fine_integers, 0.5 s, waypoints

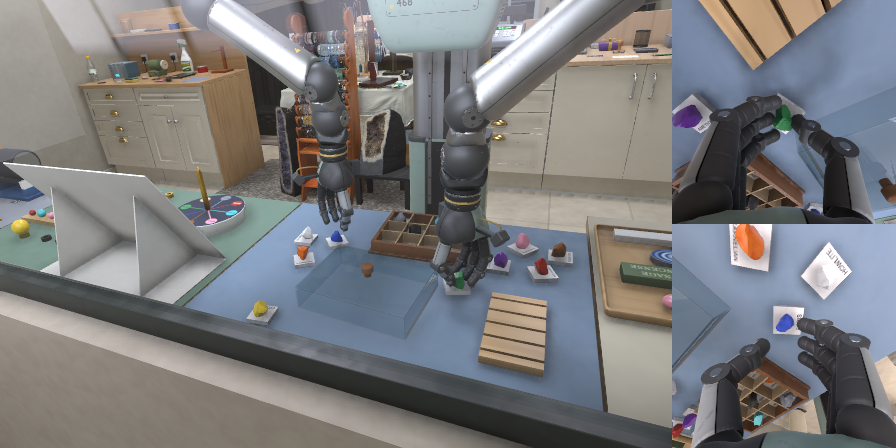R 365 -152 866, 0 -1 -100, -69 -73 0, 32, tips 0 -26 145, 23 24 146, 0 24 146, -23 24 146. L 470 134 836, 0 -1 -100, 78 -63 0, 17, tips 0 16 144, 23 -12 145, 0 -18 147, -23 -11 145. Base. Camera 1168 245 1310, -80 -40 -45, -41 91 -9
36531,-15168,86626,29158,-11568,39,3173,0,-2561,14460,2303,2375,14645,0,2382,14650,-2303,2374,14645,47045,13399,83555,28244,13558,-137,1697,0,1644,14367,2303,-1175,14493,0,-1823,14666,-2303,-1054,14479,0,0,0

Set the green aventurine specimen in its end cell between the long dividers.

37282,-15821,86065,29368,-11002,30,3286,0,-2577,14454,2303,2351,14590,0,2366,14654,-2303,2351,14590,47054,13446,85263,28198,13685,-263,233,0,1140,14263,2303,-1206,14447,0,-1032,14467,-2303,-1117,14466,-12,2,1
